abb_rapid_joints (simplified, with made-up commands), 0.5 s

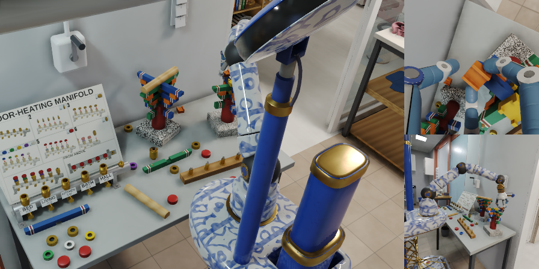R joints 17 43 -34 71 40 58 133, 595 -344 974, 35 -5 -93, -92 19 -35, 37, tips 0 -26 146, 23 13 146, -23 13 146. Torso joints 490. Base. Camera -528 791 1964, 56 -52 -64, -62 -78 9
MoveAbsJ [17.1,43.2,-34.1,71.3,40.3,58.0,133.2], v10, fine, tool0;
g_MoveTo 36.7;
Set_thumb [0.0,-26.4,146.4];
Set_index [23.0,12.7,146.4];
Set_middle [-22.9,13.0,146.3];
Set_torso [489.6];
Set_base [0.0,0.0,0.0];

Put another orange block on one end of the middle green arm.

MoveAbsJ [16.6,42.3,-34.9,69.0,39.3,60.7,135.2], v20, fine, tool0;
g_MoveTo 40.6;
Set_thumb [0.0,-27.0,146.5];
Set_index [24.8,14.3,146.4];
Set_middle [-24.5,14.3,146.4];
